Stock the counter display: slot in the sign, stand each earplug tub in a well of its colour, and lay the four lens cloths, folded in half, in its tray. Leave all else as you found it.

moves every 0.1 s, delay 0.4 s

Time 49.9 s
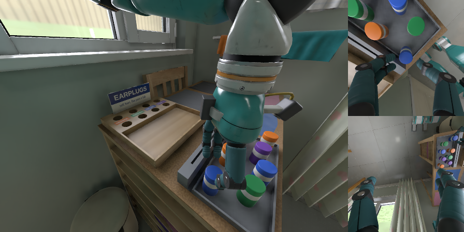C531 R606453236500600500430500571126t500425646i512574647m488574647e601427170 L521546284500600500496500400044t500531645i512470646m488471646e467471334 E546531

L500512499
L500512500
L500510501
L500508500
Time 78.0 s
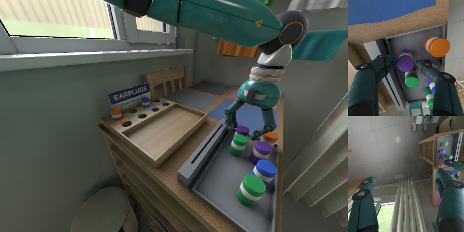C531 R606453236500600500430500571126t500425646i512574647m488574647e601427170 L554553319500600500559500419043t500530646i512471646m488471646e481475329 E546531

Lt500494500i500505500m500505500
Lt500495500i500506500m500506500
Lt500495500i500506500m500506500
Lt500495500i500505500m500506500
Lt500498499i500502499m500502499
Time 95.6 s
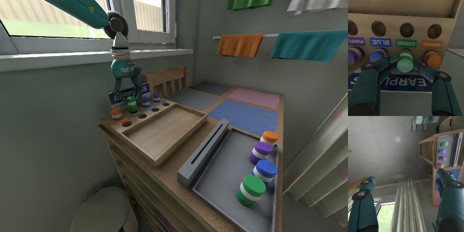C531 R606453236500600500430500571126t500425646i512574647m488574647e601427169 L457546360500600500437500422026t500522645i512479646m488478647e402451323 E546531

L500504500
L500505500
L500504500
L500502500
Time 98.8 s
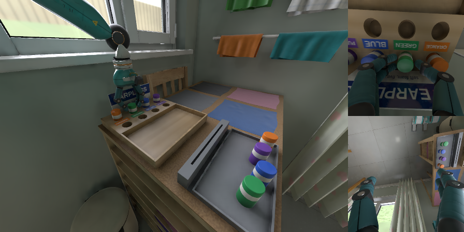C531 R606453236500600500430500571126t500425646i512574647m488574647e601427169 L457553360500600501437501422038t500528646i512473647m488472647e404454325 E546531

L505471495
L515479486499496500500
L525490475499491500500
L531496470500489500500
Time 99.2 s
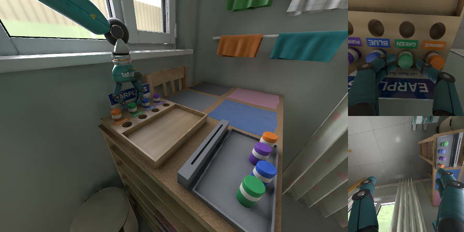C531 R606453236500600500430500571126t500425646i512574647m488574647e601427169 L457548360500600501437501422041t500530646i512471647m488471647e403452324 E546531

L531499469500489500500
L531501468499489500500
L531501469499489500500
L532500469500489500500
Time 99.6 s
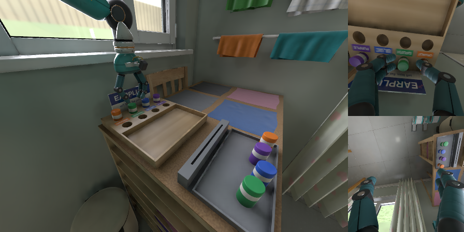C531 R606453236500600500430500571126t500425646i512574647m488574647e601427169 L464541354500600501442501418043t500531646i512471647m488470647e402450323 E546531

L532500469500488500500
L532501469500488500500
L532501468500489500500e531509513
L531500469499489500500
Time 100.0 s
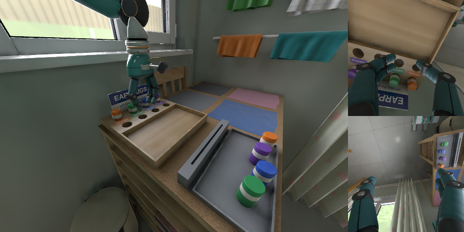C531 R606453236500600500430500571126t500425646i512574647m488574647e601427169 L479541338500600501459501409043t500531646i512471647m488470647e409453327 E546531

L531500469499489500500
L532500469500489500500
L531501468500489500500
L532500468500488499500
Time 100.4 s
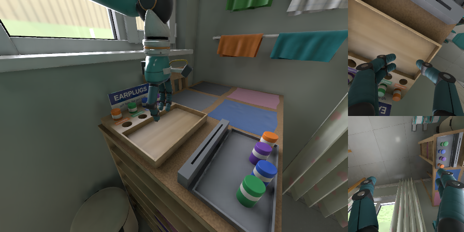C531 R606453236500600499430500571126t500425646i512574647m488574647e601427169 L493541324499600501475501403043t500531646i512471647m488470647e421457333 E546531

L532501469500488499500e542509501
L531501470500489500500e544508498
L531500469500489500500e544509496
L532501468499489500500e544510493
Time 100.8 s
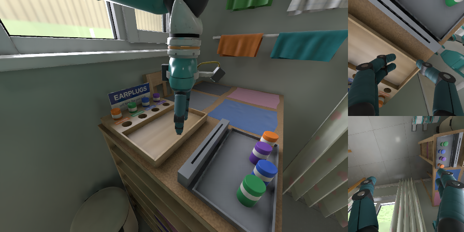C531 R606453236500600500430500571126t500425646i512574647m488574647e601427170 L508540310499600501492501400043t500531646i512471647m488470647e437463337 E546531

L532501469500489500500
L531500471500489499500
L528501472500490499500
L522506477500493500500
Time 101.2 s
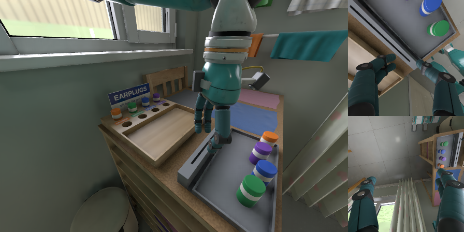C531 R606453236500600500430500571126t500425646i512574647m488574647e601427170 L522541296500600501510501400043t500531646i512471647m488470647e457467337 E546531

L517511484500496500500
L511512490
L507511494
L503507497
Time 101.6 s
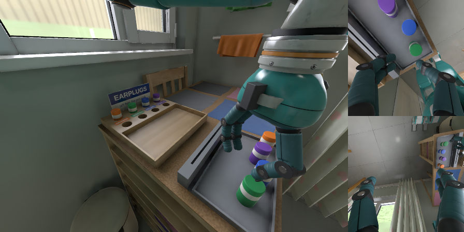C531 R606453236500600500430500571126t500425646i512574647m488574647e601427170 L535541283500600500525500403043t500531646i512471647m488470647e475471332 E546531

hold
hold
L500502499
L501504499
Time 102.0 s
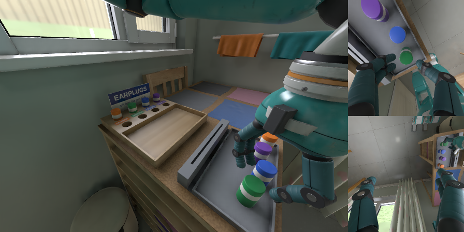C531 R606453236500600500430500571126t500425646i512574647m488574647e601427169 L539546279500600500527500404043t500531646i512471647m488470647e482475328 E546531

L501507498
L501509498
L501510499
L501510500
L500509500
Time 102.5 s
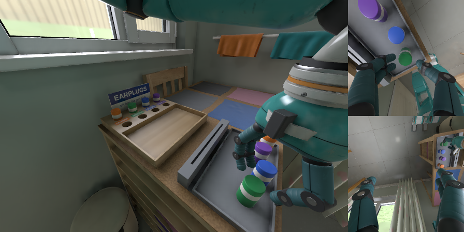C531 R606453236500600500430500571126t500425646i512574647m488574647e601427169 L539547279500600500527500404043t500531646i512471647m488470647e483476327 E546531

L500508500
L500506500
L500504500
L500502500
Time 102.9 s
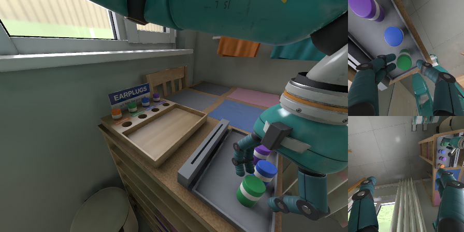C531 R606453236500600500430500571126t500425646i512574647m488574647e601427169 L540551278500600500527500404043t500531646i512471647m488470647e484478327 E546531

hold
hold
Lt500495500i500505500m500506500
hold
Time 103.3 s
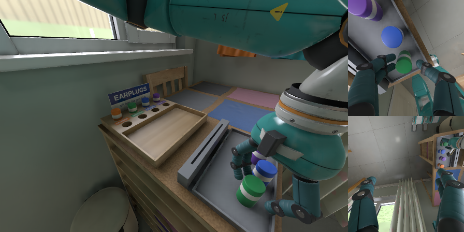C531 R606453236500600500430500571126t500425646i512574647m488574647e601427169 L540554278500600500527500404043t500531646i512471647m488470647e484480326 E546531

L500500500t500494500i500505500m500506500
Lt500495500i500505500m500506500
Lt500495500i500505500m500506500
Lt500499500i500505500m500501500
Li500505500
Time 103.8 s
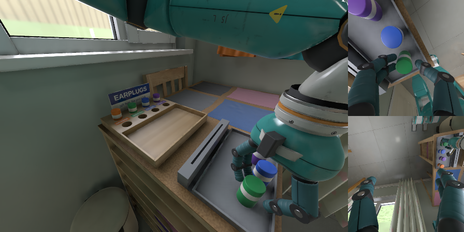C531 R606453236500600500430500571126t500425646i512574647m488574647e601427169 L540554278500600500527500404038t500528646i512473647m488473647e484480326 E546531

Lt500498499i500501500m500503499
Lt500494498i500502499m500506498
Lt500490497i500504498m500508498
hold
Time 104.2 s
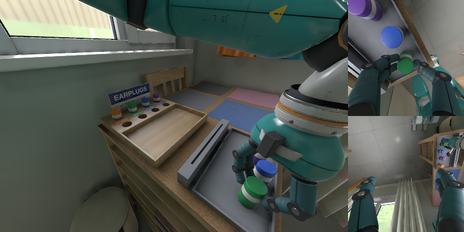C531 R606453236500600500430500571126t500425646i512574647m488574647e601427169 L540554278500600500527500404028t500524646i512479647m488477648e484480326 E546531

Lt500492498
hold
Lm500508498
hold
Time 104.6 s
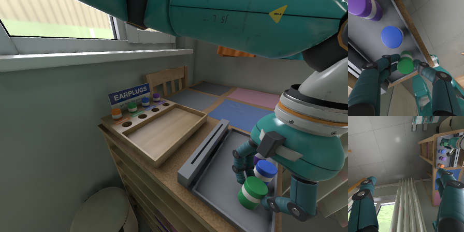C531 R606453236500600500430500571126t500425646i512574647m488574647e601427169 L540554278500600500527500404027t500523645i512480646m488478647e484480326 E546531

L500496500
L500490500
L500482500
L500474500
L496471504500501500500
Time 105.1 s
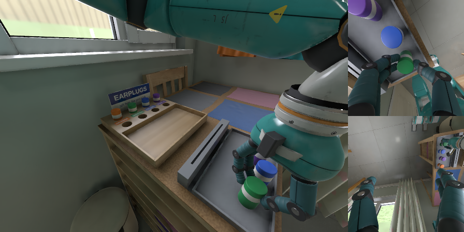C531 R606453236500600500430500571126t500425646i512574647m488574647e601427169 L540554278500600500527500404026t500523646i512480646m488478647e484480326 E546531

L488472511500504500500t500491498i500505499
L481479519500508500500
L475490526500511500500t500491497m500509497
L472499529499512500500i500506498
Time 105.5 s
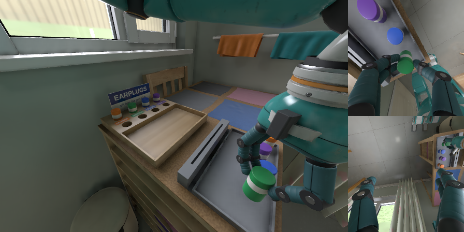C531 R606453236500600500430500571126t500425646i512574647m488574647e601427169 L540545279500600500527500404026t500523646i512480646m488478647e483476327 E546531

L472501529499512501500e462491512
L472501529500511501500
L472500529500511500500
L472501528500512500500t500490497
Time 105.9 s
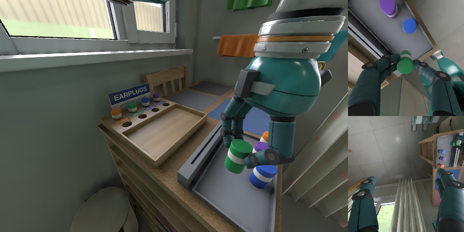C531 R606453236500600500430500571126t500425646i512574647m488574647e601427169 L532538286501600501516501401026t500522646i512480646m488478647e473469333 E546531

L471501529500512500500
L471501529500512501500
L472500529500512501500
L472500529500512500500
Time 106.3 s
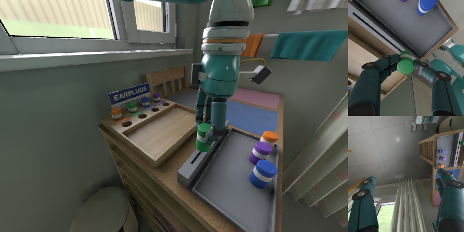C531 R606453236500600500430500571126t500425646i512574647m488574647e601427169 L518538301500600500496500400026t500522646i512481646m488478647e455466337 E546531

L472500529500511500500
L472500529501512500500
L472501529501512500500
L472501529500512500500e472487490
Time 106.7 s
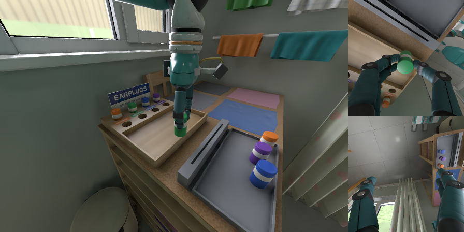C531 R606453236500600500430500571126t500425646i512574647m488574647e601427169 L505538314500600500478500402026t500522646i512481646m488478647e437462337 E546531

L472501529500512500500
L472500529500512500500
L471501529500512500500
L473501529500511500500
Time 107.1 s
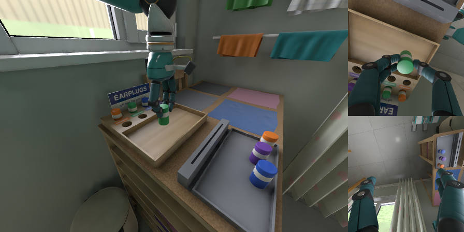C531 R606453236500600500430500571126t500425646i512574647m488574647e601427169 L492539327500600500461500408026t500522646i512481646m488478647e422458333 E546531

L475504527500511500500
L479509522501508500500
L484514516
L489515511500501500500
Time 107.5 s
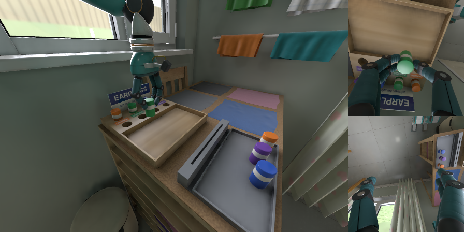C531 R606453236500600500430500571126t500425646i512574647m488574647e601427169 L481539338500600500446500416026t500522646i512481646m488478647e411454328 E546531

L493513507
L497508504
L499503501
L500501500
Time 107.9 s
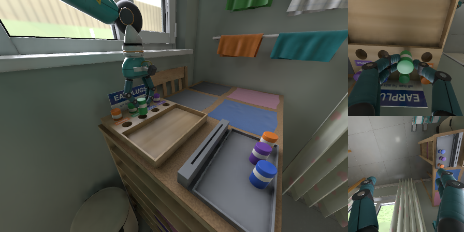C531 R606453236500600500430500571126t500425646i512574647m488574647e601427169 L472543348500600500437501422026t500522646i512481646m488478647e406453326 E546531

hold
hold
L500500499
L501500498
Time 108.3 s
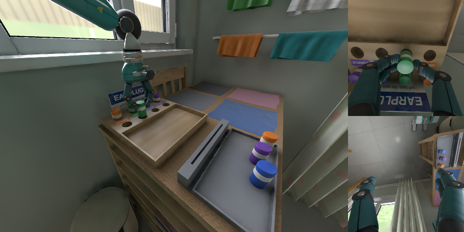C531 R606453236500600500430500571126t500425646i512574647m488574647e601427169 L470547350500600500437500422026t500522646i512481646m488478647e406454326 E546531

L501501499
L501502500500500501500
L500503500
L500503500
L499504500
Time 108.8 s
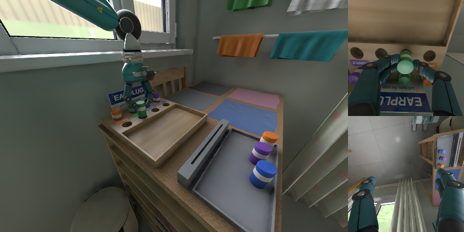C531 R606453236500600500430500571126t500425646i512574647m488574647e601427169 L470547350500600500437500422026t500522646i512481646m488478647e406454326 E546531

L499504500
L500504500
L501504501
hold
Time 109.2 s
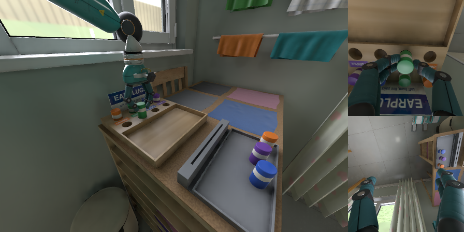C531 R606453236500600500430500571126t500425646i512574647m488574647e601427169 L470548350499600500437500422026t500522646i512481646m488478647e407455327 E546531

hold
hold
L500502500
L500504500
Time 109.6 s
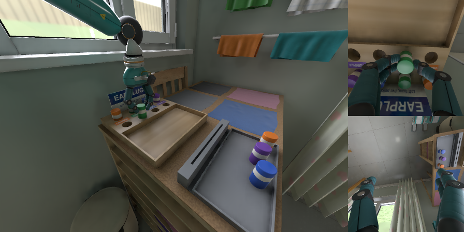C531 R606453236500600500430500571126t500425646i512574647m488574647e601427169 L470550350499600500437500422026t500522646i512481646m488478647e408456327 E546531

L500506500
L500506500
L499505500
L499504500
L500503500
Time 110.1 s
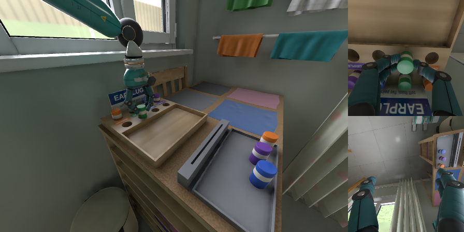C531 R606453236500600500430500571126t500425646i512574647m488574647e601427169 L470551350500600500437500422026t500522646i512481646m488478647e408456327 E546531

hold
hold
Lt500493498i500504499m500506499
Lt500498500i500502500m500502500
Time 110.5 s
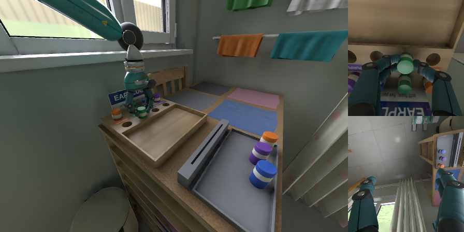C531 R606453236500600500430500571126t500425646i512574647m488574647e601427169 L470553350499600500437500422026t500522646i512481646m488478647e408457328 E546531

Lt500501500i500499500m500499500
Lt500502500i500498500m500498500
Lt500503500i500496500m500497500
Lt500504500i500495500m500496500
Li500495500
hold
Li500498500
hold
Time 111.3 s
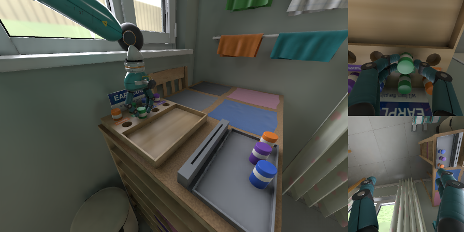C531 R606453236500600500430500571126t500425646i512574647m488574647e601427169 L470554350499600500437500422031t500525646i512478646m488476647e408458328 E546531

Li500499500
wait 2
L500492500t500502499i500498500m500498499
L500483499
L501475498t500502500i500498500
L505472496500499500500m500499500
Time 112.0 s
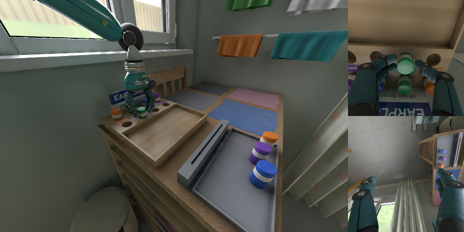C531 R606453236500600500430500571126t500425646i512574647m488574647e601427169 L470554350500600500437500422038t500528646i512473646m488473647e408458328 E546531

L515479489500494500500
L526489480500488500500e513500507
L533496475500485500500e521504511
L535499474500484500500
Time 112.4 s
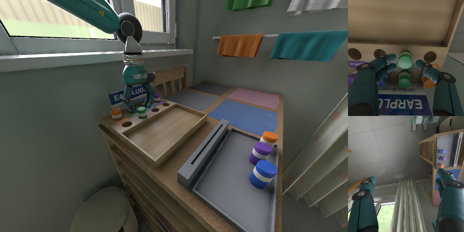C531 R606453236500600500430500571126t500425646i512574647m488574647e601427169 L470547349500600500437500422042t500530645i512471647m488471646e407455326 E546531

L535500474500484500500
L534502473499484500500
L534500474500484500500
L535499474500483500500
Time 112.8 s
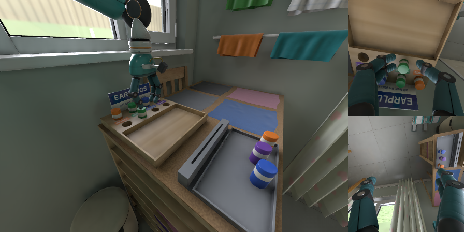C531 R606453236500600499430500571126t500425646i512574647m488574647e601427170 L480541342500600501450500414043t500531646i512471647m488471646e412454329 E546531

L534500474500483500500
L534501474500484500500e537508506
L535500474500484499500e538507504
L535500474500484499500e539509503
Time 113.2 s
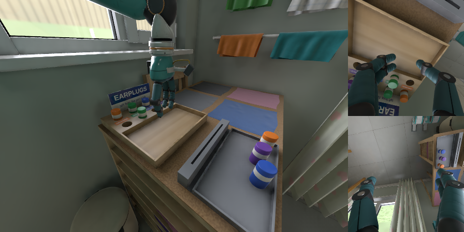C531 R606453236500600500430500571126t500425646i512574647m488574647e601427169 L496541330500600501472500404043t500531646i512471647m488471646e424459334 E546531

L534501473500484500500e540510501
L535500474500483500500
L535499474500483499500
L534501473500484500500
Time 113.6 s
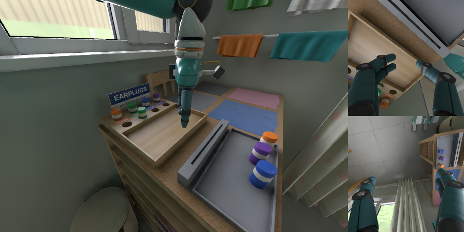C531 R606453236500600500430500571126t500425646i512574647m488574647e601427169 L509541320500600501494501400043t500531646i512471647m488471646e440463337 E546531

L534500474500484500500
L535500474500484499500
L533501475500485500500
L530501477500486500500
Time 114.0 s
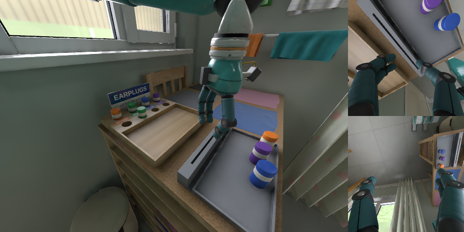C531 R606453236500600500430500571126t500425646i512574647m488574647e601427169 L527540307500600500522500403043t500531646i512471647m488471646e459467336 E546531

L525505481500490499500
L518511486500494499500
L511513490
L506511494
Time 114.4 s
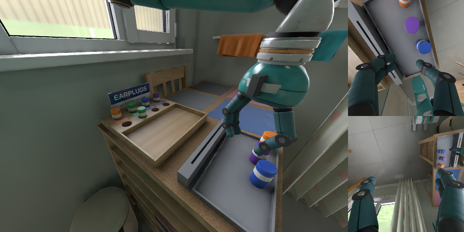C531 R606453236500600500430500571126t500425646i512574647m488574647e601427170 L542541295499600500545501411043t500531646i512471647m488471646e476471331 E546531

L503506497
hold
hold
hold
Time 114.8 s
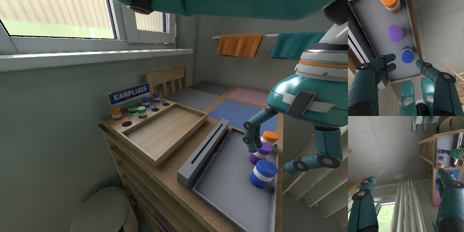C531 R606453236500600500430500571126t500425646i512574647m488574647e601427170 L550544288500600500555500416043t500531646i512471647m488471646e486474326 E546531

L500503500
L500507500
L500510499
L500511499
L500511499
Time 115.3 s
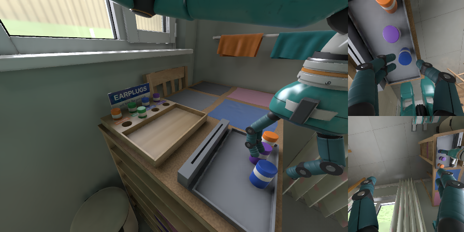C531 R606453236500600500430500571126t500425646i512574647m488574647e601427170 L551546288500600500554500416043t500531646i512471647m488471646e487475326 E546531

L500510499
L500508500
L500505501
L500503500
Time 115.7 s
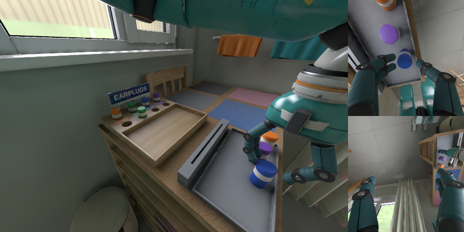C531 R606453236500600500430500571126t500425646i512574647m488574647e601427170 L551550287500600500554500416043t500531646i512471647m488471646e487477325 E546531

hold
L500500500
hold
Lt500495500i500504500m500504500
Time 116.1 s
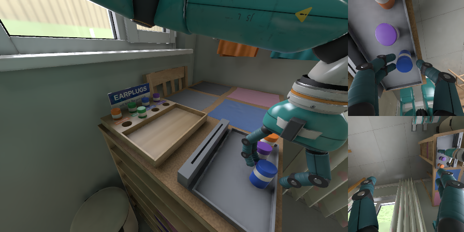C531 R606453236500600500430500571126t500425646i512574647m488574647e601427170 L551553287500600500554500416043t500531646i512471647m488471646e487479325 E546531

Li500505500
Lt500494500i500505500m500505500
Lt500494500i500505500m500504500
Lt500495500i500505500m500504500
Lt500494500i500505500m500504500
Lt500499500i500501500m500500501
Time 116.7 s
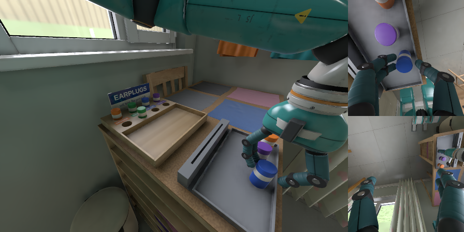C531 R606453236500600500430500571126t500425646i512574647m488574647e601427170 L551554287500600500554500416037t500527646i512473646m488474646e487480325 E546531

Lt500495498i500502499m500503499
Lt500492497i500505498m500506498
Lt500489496i500508497m500508497
hold
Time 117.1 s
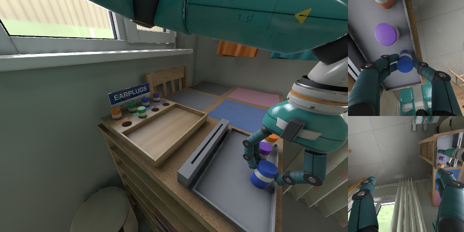C531 R606453236500600500430500571126t500425646i512574647m488574647e601427170 L551554287500600500554500416028t500522646i512478647m488477647e487480325 E546531

Li500508498m500508498
hold
hold
L500493500
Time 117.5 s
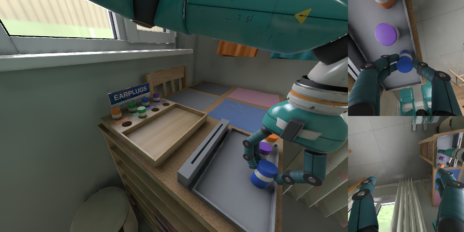C531 R606453236500600500430500571126t500425646i512574647m488574647e601427170 L551554287500600500554500416026t500521645i512478646m488477646e487480325 E546531

L500484500
L500476500
L499472502e499480503
L492472509500504500500
L484477517500509501500
L477488523500512501500
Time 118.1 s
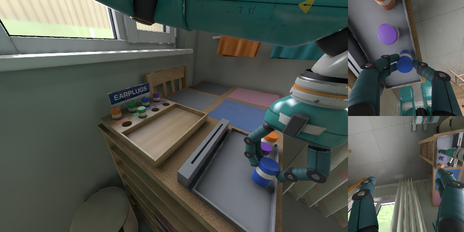C531 R606453236500600500430500571126t500425646i512574647m488574647e601427170 L551551287500600500554500416026t500521645i512479646m488477646e487478325 E546531

L473496529500514500500
L472500531499515500500
L472500531500516500500
L471501530500516500500
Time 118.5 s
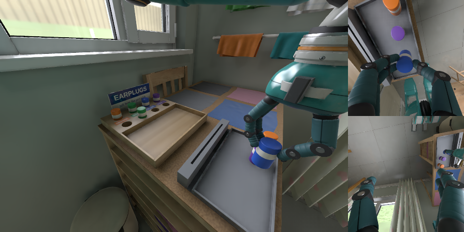C531 R606453236500600500430500571126t500425646i512574647m488574647e601427170 L549540290501600501551500414026t500521645i512479646m488477646e482470329 E546531

L471501531500515501500
L472501531500515501500
L472500531500515500500
L471500531500515500500
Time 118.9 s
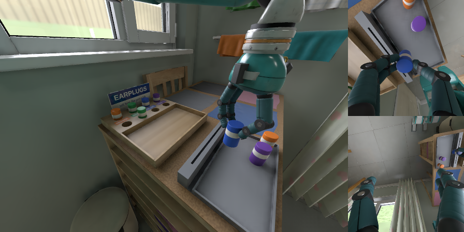C531 R606453236500600500430500571126t500425646i512574647m488574647e601427169 L535538304501600500528500404026t500521645i512479646m488477646e467467335 E546531

L471501530500516500500
L472501530500516500500
L472500531500515500500
L472500531500515501500
